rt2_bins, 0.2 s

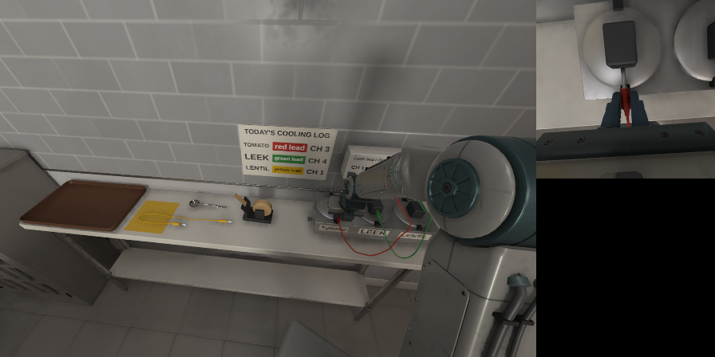R 521 210 954, 30 13 -95, 41 -91 0, 13. Camera -4 193 1537, 65 39 -66, 51 -86 0

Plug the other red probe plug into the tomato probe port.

0 135 131 128 128 128 128 255
